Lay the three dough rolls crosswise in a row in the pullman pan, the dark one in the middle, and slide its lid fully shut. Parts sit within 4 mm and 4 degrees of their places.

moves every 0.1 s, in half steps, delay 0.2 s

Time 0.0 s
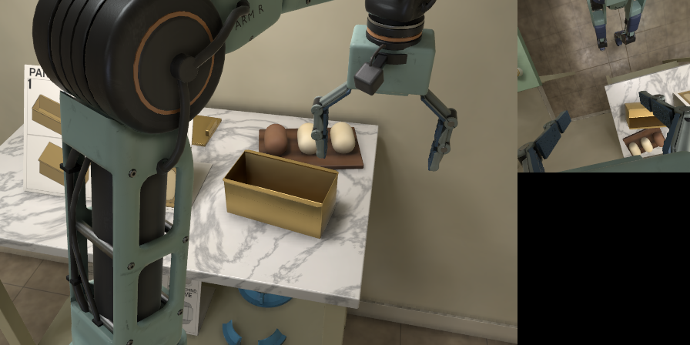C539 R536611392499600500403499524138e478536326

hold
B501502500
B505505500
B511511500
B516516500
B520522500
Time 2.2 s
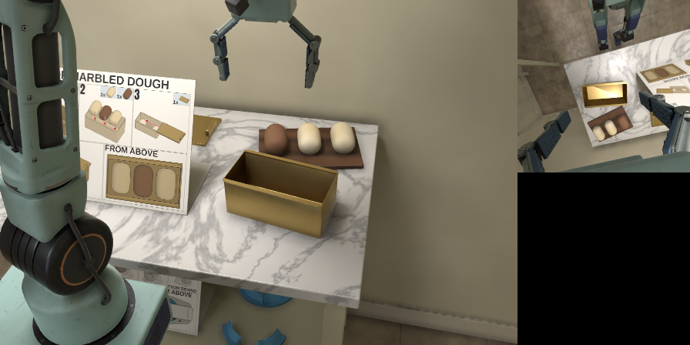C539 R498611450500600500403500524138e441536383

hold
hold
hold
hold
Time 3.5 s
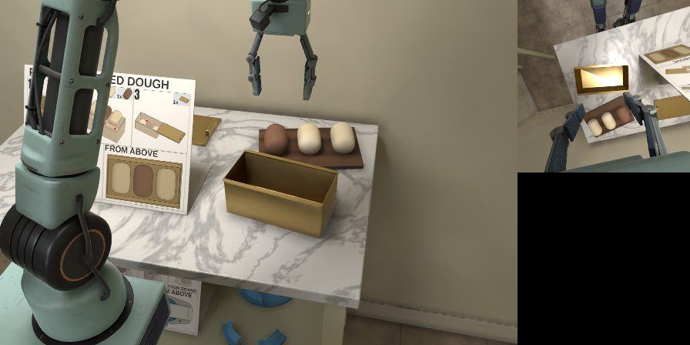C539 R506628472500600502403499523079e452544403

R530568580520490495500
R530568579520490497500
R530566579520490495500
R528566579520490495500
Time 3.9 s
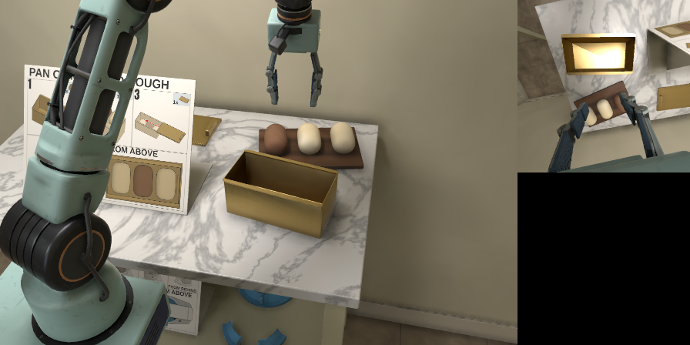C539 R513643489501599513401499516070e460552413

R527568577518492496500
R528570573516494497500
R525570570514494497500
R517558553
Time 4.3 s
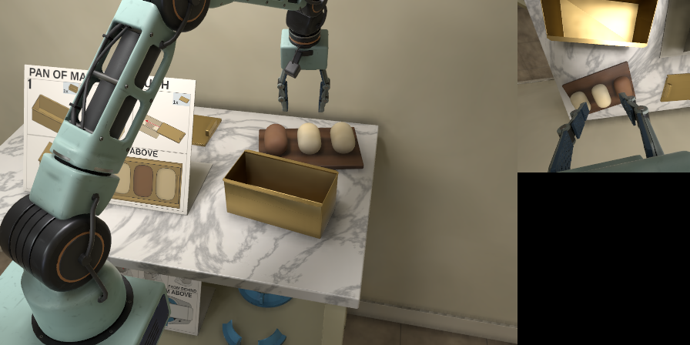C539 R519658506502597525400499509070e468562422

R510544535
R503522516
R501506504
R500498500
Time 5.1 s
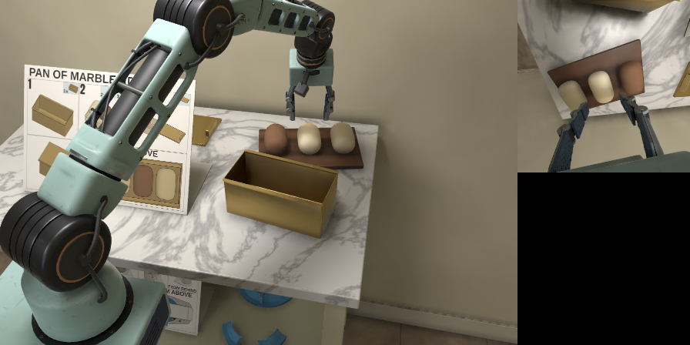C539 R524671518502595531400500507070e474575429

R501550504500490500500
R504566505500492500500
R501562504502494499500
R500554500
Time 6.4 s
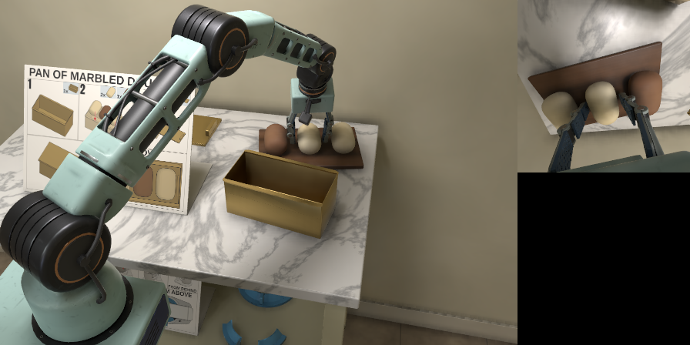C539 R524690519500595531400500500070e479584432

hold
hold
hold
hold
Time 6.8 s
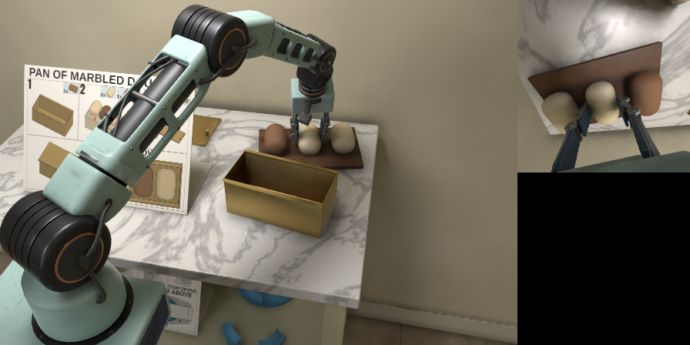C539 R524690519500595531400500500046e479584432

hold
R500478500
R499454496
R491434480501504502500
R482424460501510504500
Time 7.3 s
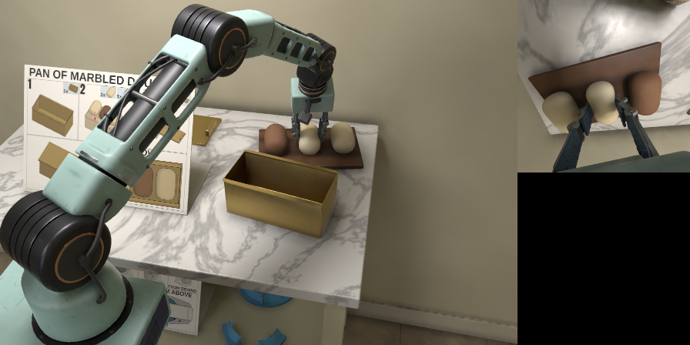C539 R524688519500595531400500500045e478583432

R474428444500514506500
R467436431501518508500
R461448425501520508500
R457456420501520510500
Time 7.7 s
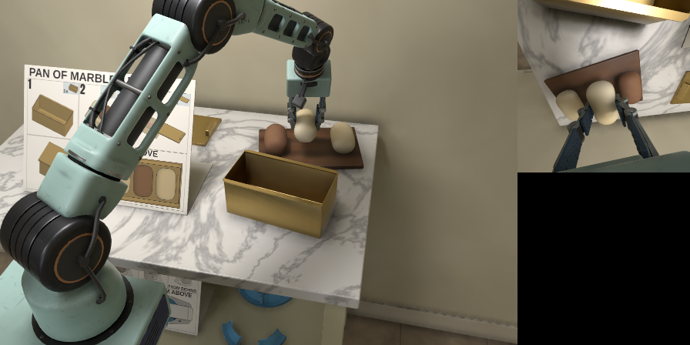C539 R519672509500595532400497508045e472565421

R454466419500520511500
R454474419500520511500
R450482418500522511500
R447488417500520511500
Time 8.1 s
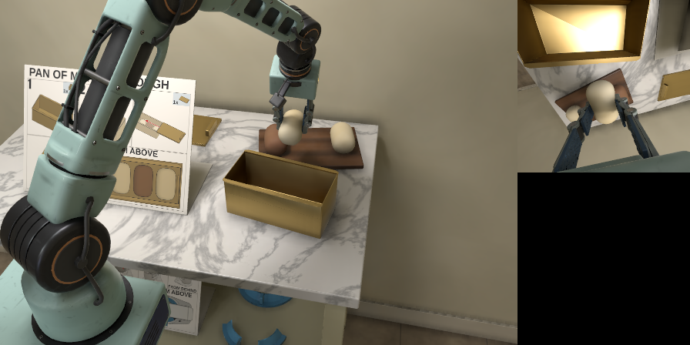C539 R511664494499594534403491522045e465553410

R448498419501518508500
R451506426500514506500
R460512442499508504500
R474512462
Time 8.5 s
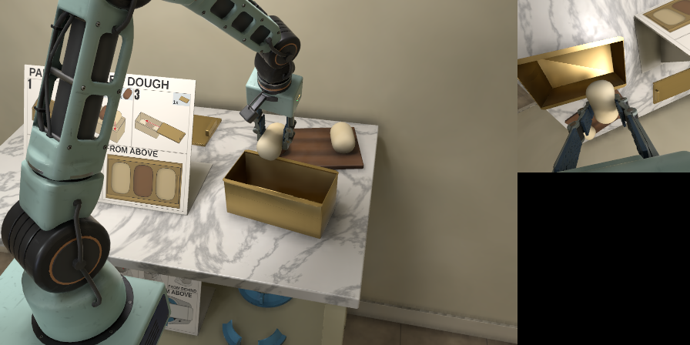C539 R500661476498594535408485537045e456543397

R487508481499500503500
R498502494
hold
R500500500498500501500
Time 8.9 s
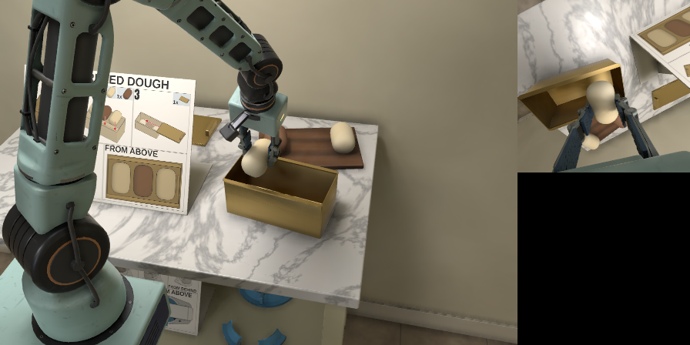C539 R494663467498593536410483540045e452540392

hold
hold
hold
R497520503
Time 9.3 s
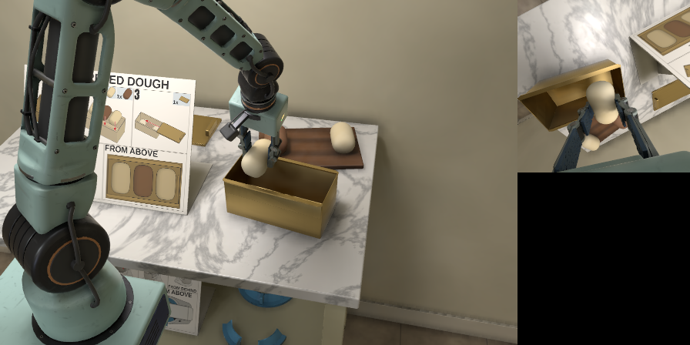C539 R494664467497594535410483540045e452540392

R494544508
R493566509
R489574506
R487574505
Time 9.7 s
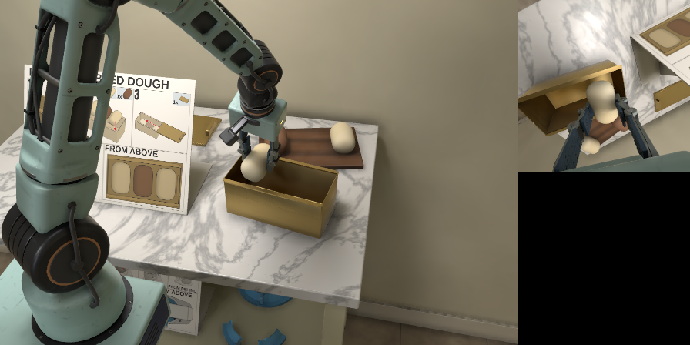C539 R493668468497594535410483540045e455542395

R487568505
R491552503
R492536503
R494526502
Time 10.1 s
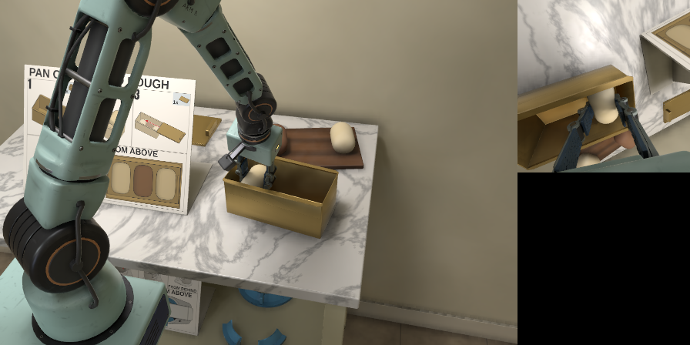C539 R491684469497594534410483540045e464548401

R496522501502500499511
R500512500
R500504500
hold
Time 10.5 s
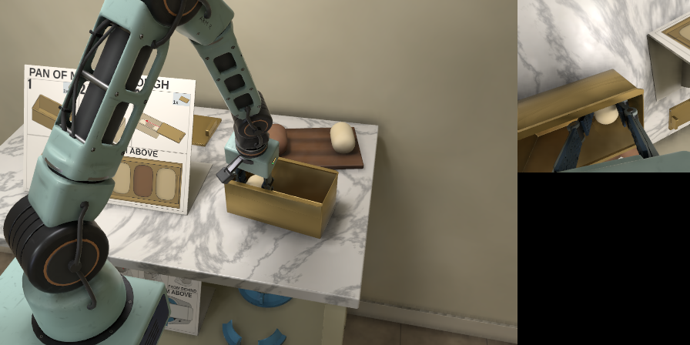C539 R490692469498594535410483540045e469551404

hold
hold
R501478497
R507452495
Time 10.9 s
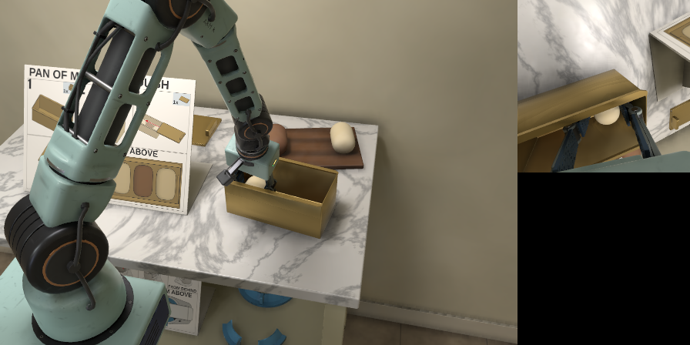C539 R490692469498594535410483540056e470552403

R511428494
R515416495500500500514
R522412503
R533418514
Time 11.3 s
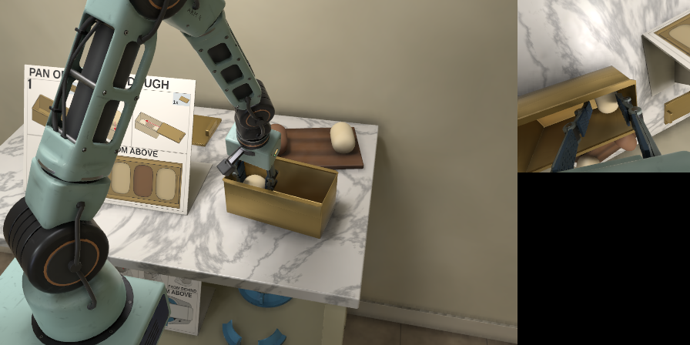C539 R491682469498593535410483540056e463547400

R551442537497496499500
R566468561499490496500
R575488573500484494500
R573496574501482491500
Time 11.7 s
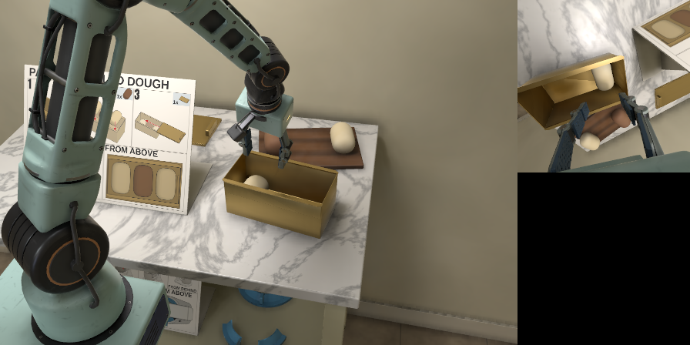C539 R498665472498594535410483539070e456543397

R572500572503480490500
R573504574502478489500
R575510573502480489500
R572514572503480490500
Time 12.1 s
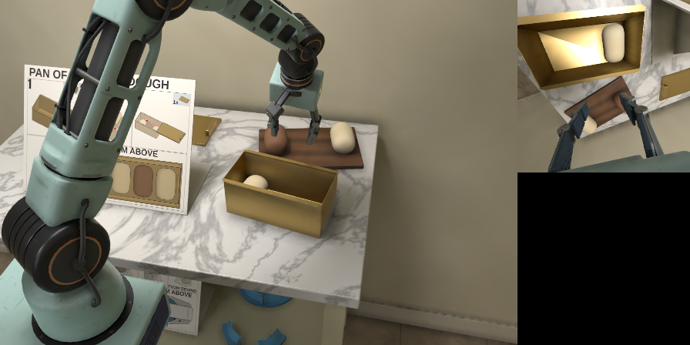C539 R514664488498594535404488526070e467552407

R573516570503480490500
R573520570503482490500
R569524569503482490500
R563530565502486493500
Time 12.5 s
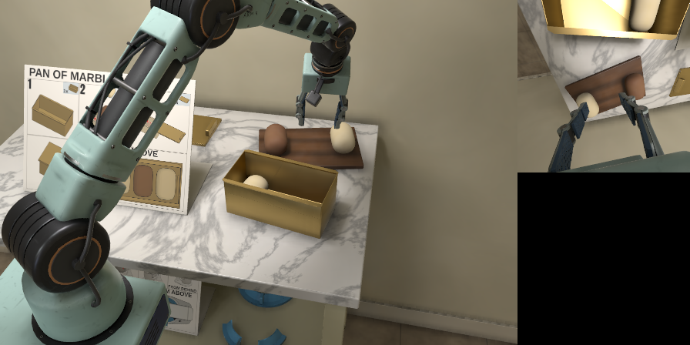C539 R533667505499594535400495509070e481572421

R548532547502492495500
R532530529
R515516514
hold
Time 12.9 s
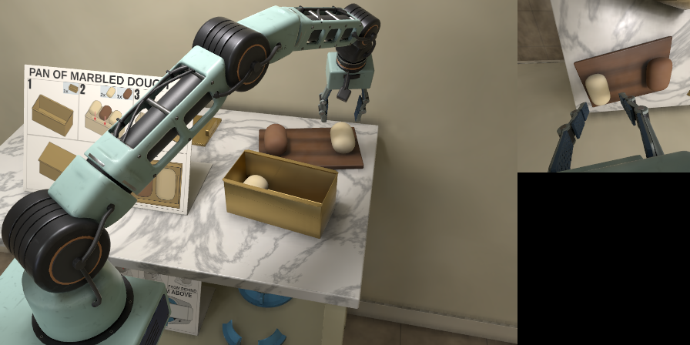C539 R544673517499594535400499499070e487590428

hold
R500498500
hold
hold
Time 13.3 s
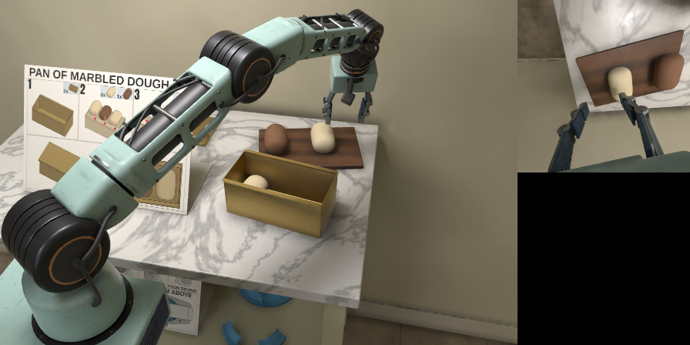C539 R545675518499593536400499499070e488594429

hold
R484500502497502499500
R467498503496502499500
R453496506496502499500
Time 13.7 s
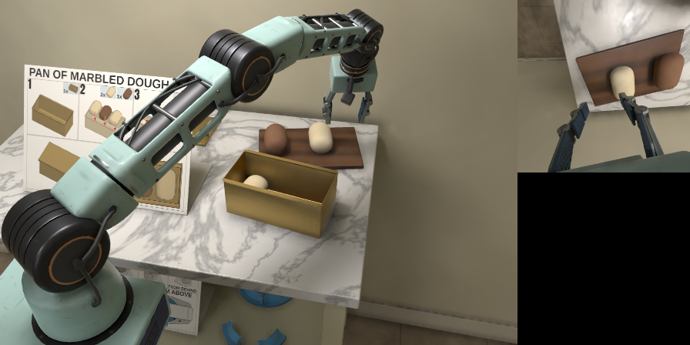C539 R545675518500593536400500500070e488593429

R451496505494502500500
R456498503
R467498503496500499500
R484498502
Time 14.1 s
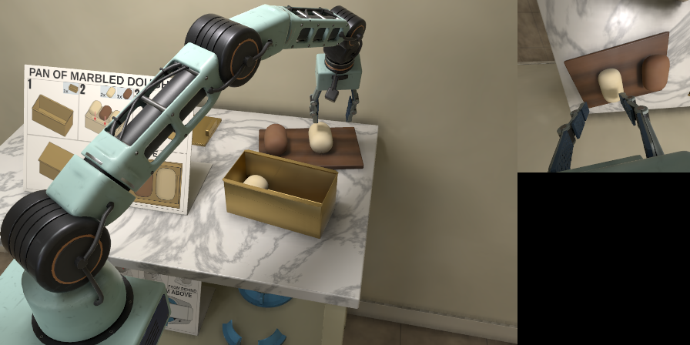C539 R537674519501595532400500501070e483586430

hold
hold
hold
hold
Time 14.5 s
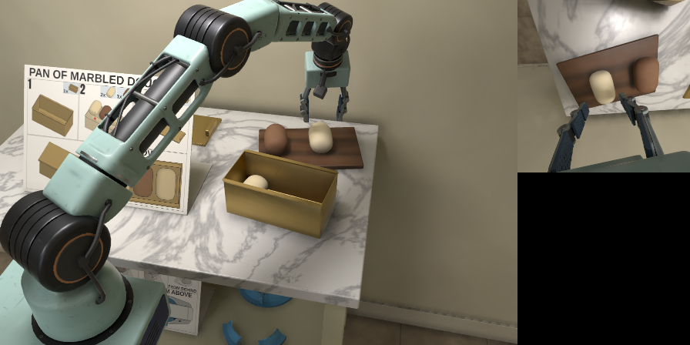C539 R532674520501595531400501501070e480584431

R497522499
R495544498501498502500
R496554499
R498552501
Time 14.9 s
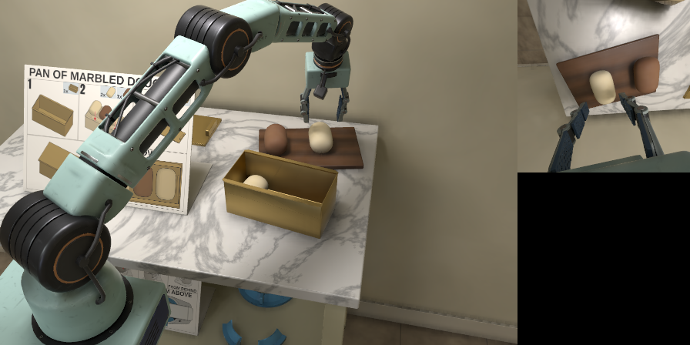C539 R532677519500595531400500501070e481585431

R497546499e500518511
R500538500
R500518500
hold
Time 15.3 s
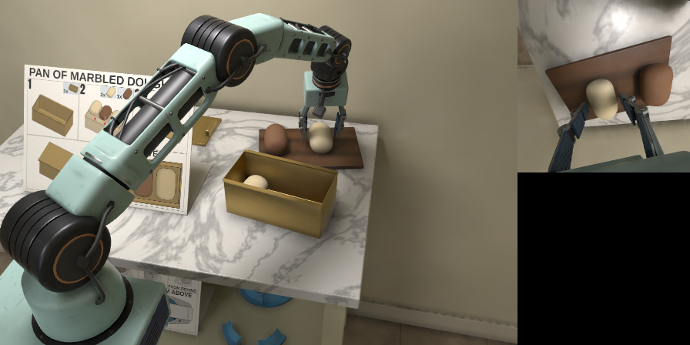C539 R531687519500595531400499501070e481589433

hold
R500500500500500500474
hold
R500502500
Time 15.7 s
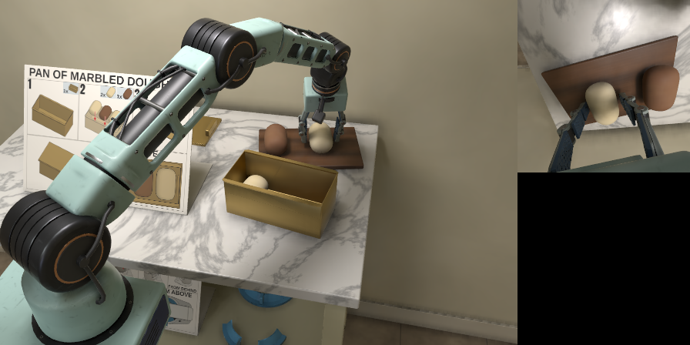C539 R531689519500595531400500501070e481590433

hold
hold
hold
hold
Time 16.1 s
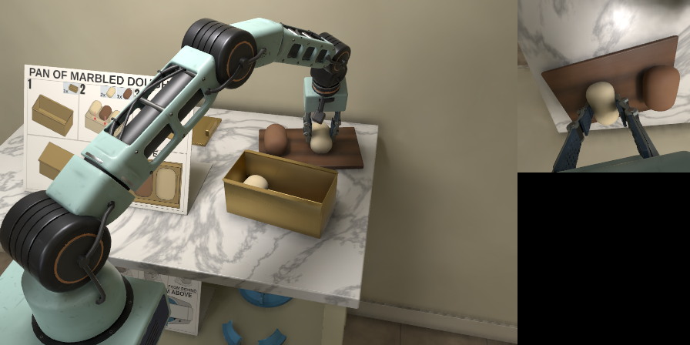C539 R531689519500595531400500501045e481590433

hold
R500478500
R497454492
R491438467499502498500
R483434440499504498500
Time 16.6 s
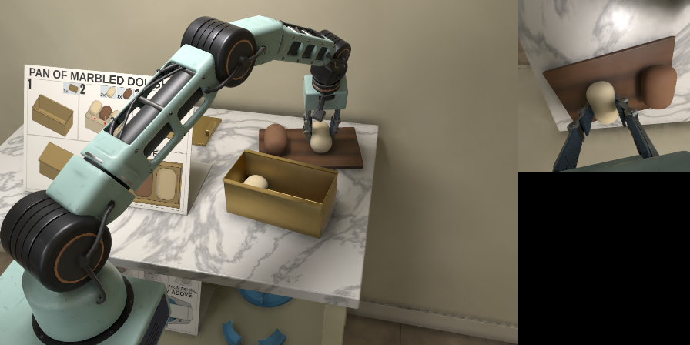C539 R531687519500595531400499501045e481589433

R480436424499510496500
R477442417498516494500
R472448414497520492500
R473452412497522491500
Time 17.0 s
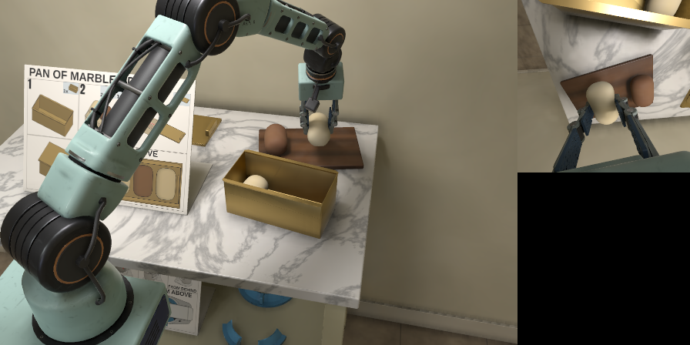C539 R528673506504595531400502506045e476571424

R474456409497524491500
R472460410497524491500
R472468408495522491500
R471476404495522493500
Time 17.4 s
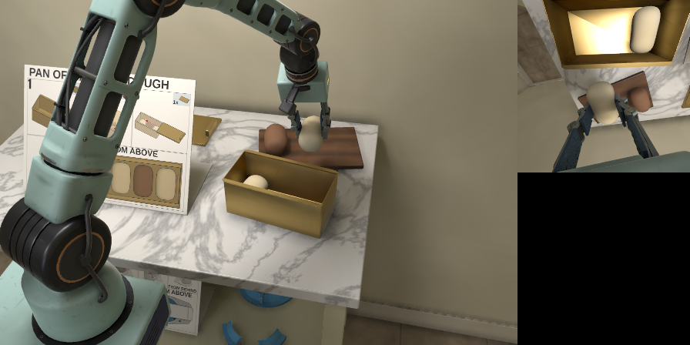C539 R521662484518594528404511526045e458549409

R473488406495520493500
R474502414495518493500
R478518438
R487528462
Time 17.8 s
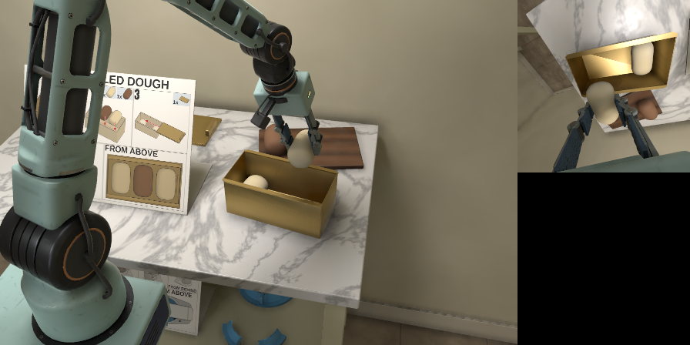C539 R516659465526594523409516538045e448542401

R497520484498502501500
hold
hold
hold
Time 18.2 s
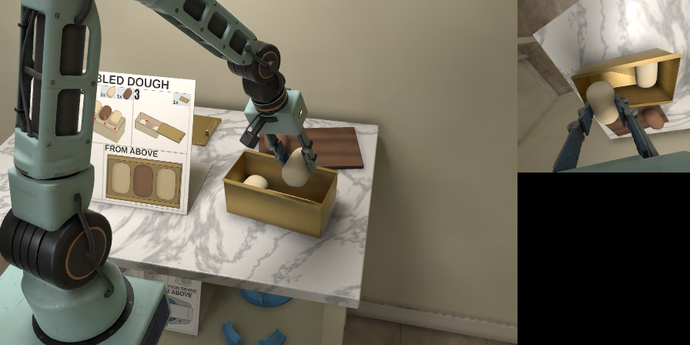C539 R513664458528594521411517541045e446540397

hold
R504520499
R508544497
R511564496
R513572493
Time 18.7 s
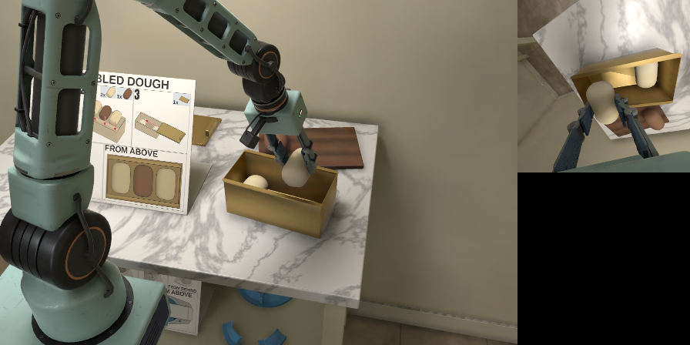C539 R513665458528594521411517541045e446541399

R511572494
R511564494
R508550497
R506536498
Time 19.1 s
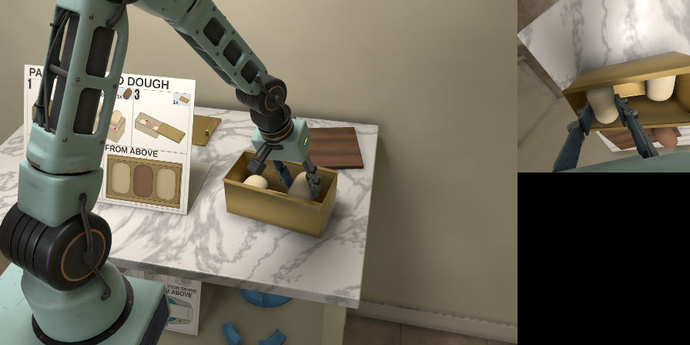C539 R516681457528594521411517541045e455546407

R504524499
R503520497500500500511
R502512499
R500504500
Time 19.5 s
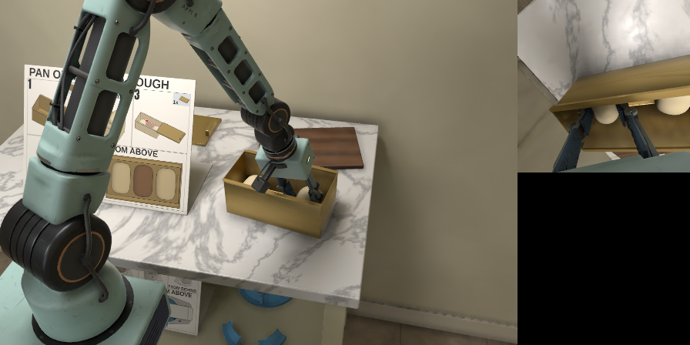C539 R517690457528594521411518541045e460551411

hold
hold
hold
R496476501
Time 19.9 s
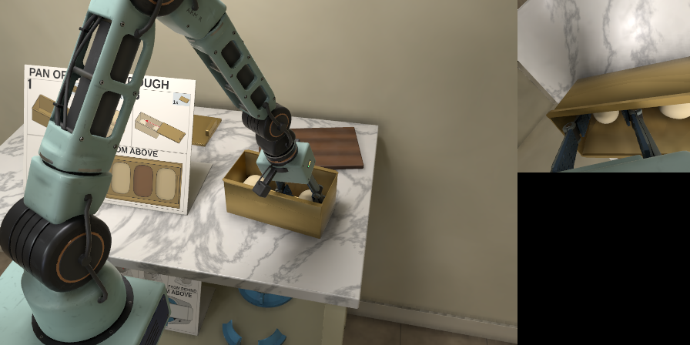C539 R518691456528594521411518541056e462552411

R491452503500500500504
R489432504501498502500
R489428504500500506500
R487442507500500517500
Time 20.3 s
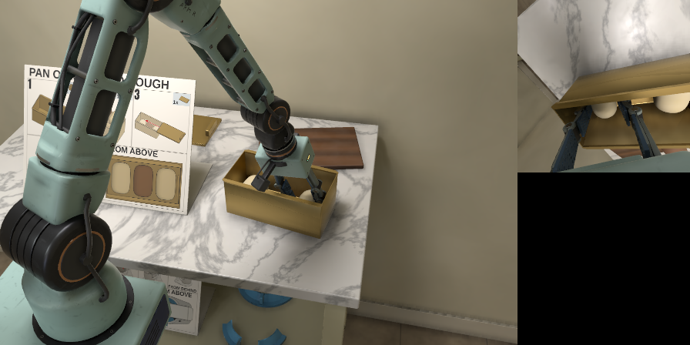C539 R516684457528594521410517541057e456547407

R484460508500500530500
R482472509500498536500
R475476513500498536500
R468480518502498535500
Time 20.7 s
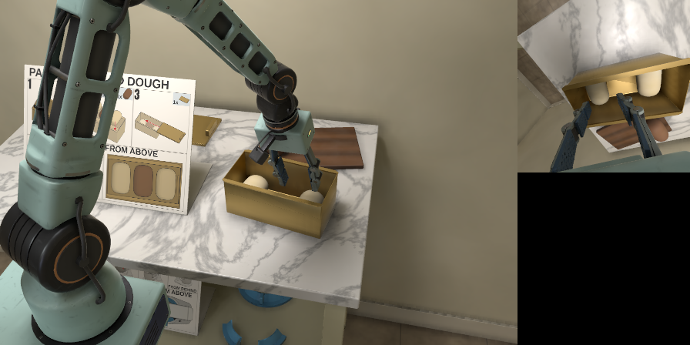C539 R514673458516596521409506541060e457544400

R462484520502498535500
R459490521502498535500
R455492522501498532500
R461496520500500525500
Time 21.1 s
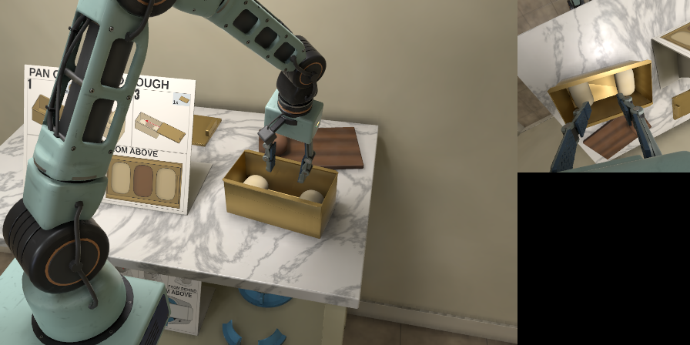C539 R507669462489597522410481539060e463547399

R469498515500500519500
R484500508501500510500
hold
R500500500501500502500
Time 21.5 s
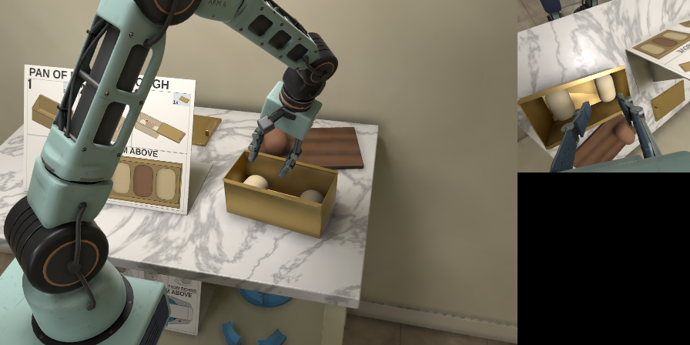C539 R498667466471593522415464539060e468550401

hold
hold
hold
R500524500501500504500
